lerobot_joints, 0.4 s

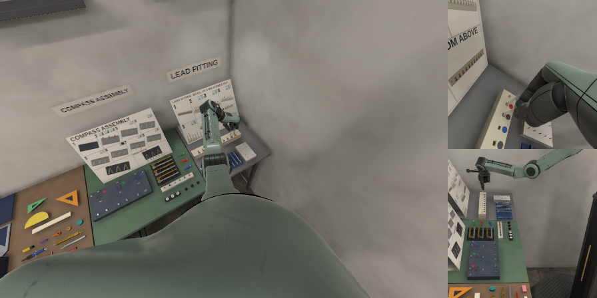R joints -22 42 51 -40 -84 74, 764 140 913, -1 -9 -100, 63 -78 6, 0, tips 19 45 148, 22 64 150, 8 54 76, -13 52 67. Torso joints 721. Base. Head 14 56. Camera 99 18 1689, 54 14 -83, 25 -97 0
{"j1.pos": -22.3, "j2.pos": 41.7, "j3.pos": 50.9, "j4.pos": -39.9, "j5.pos": -84.1, "j6.pos": 73.7, "grip.pos": 0, "thumb_x.pos": 19.4, "thumb_y.pos": 45.1, "thumb_z.pos": 148.2, "index_x.pos": 22.1, "index_y.pos": 63.9, "index_z.pos": 150.4, "middle_x.pos": 8.1, "middle_y.pos": 53.6, "middle_z.pos": 75.9, "ring_x.pos": -13.4, "ring_y.pos": 52.1, "ring_z.pos": 67.2, "t1.pos": 720.7, "forward.pos": 0.0, "left.pos": 0.0, "turn_left.pos": 0.0, "pan.pos": 14.3, "tilt.pos": 56.2}

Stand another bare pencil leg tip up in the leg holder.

{"j1.pos": -21.1, "j2.pos": 35.6, "j3.pos": 60.5, "j4.pos": -36.7, "j5.pos": -80.2, "j6.pos": 75.5, "grip.pos": 0, "thumb_x.pos": 22.2, "thumb_y.pos": 55.1, "thumb_z.pos": 145.2, "index_x.pos": 23.1, "index_y.pos": 54.8, "index_z.pos": 147.4, "middle_x.pos": 7.9, "middle_y.pos": 53.8, "middle_z.pos": 76.4, "ring_x.pos": -13.4, "ring_y.pos": 52.2, "ring_z.pos": 67.2, "t1.pos": 720.7, "forward.pos": 0.3, "left.pos": 0.0, "turn_left.pos": 0.0, "pan.pos": 14.3, "tilt.pos": 56.2}
